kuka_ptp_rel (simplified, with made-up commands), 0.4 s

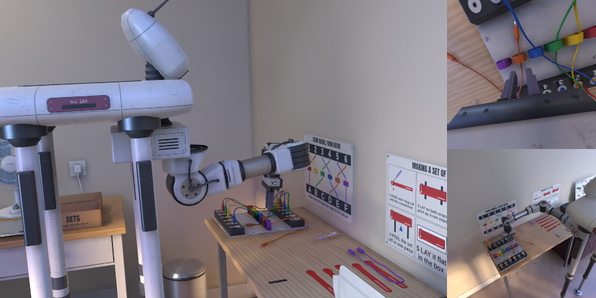R joints -3 97 -98 84 -76 82 -89, 632 412 91, -10 2 -99, 11 99 1, 20. Torso joints 610. Base. Camera 47 -1252 608, 23 96 -16, 97 -24 -5

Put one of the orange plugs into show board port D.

PTP_REL {A1 0.28, A2 1.53, A3 -0.83, A4 2.61, A5 -0.98, A6 -1.69, A7 11.67}
